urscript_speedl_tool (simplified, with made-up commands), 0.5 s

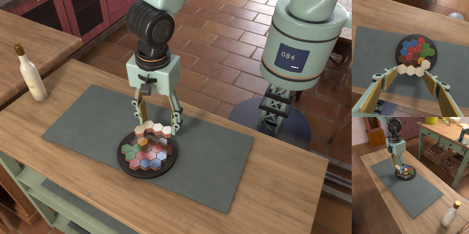R -52 687 608, 2 100 0, -93 2 37, 94. Camera 787, 0 74 68, 100 0 0

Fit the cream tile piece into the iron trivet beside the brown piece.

speedl(in_tool([0.002, 0.068, 0.046, -0.01, 0.00, -0.65]), a=5)
rq_move(123)
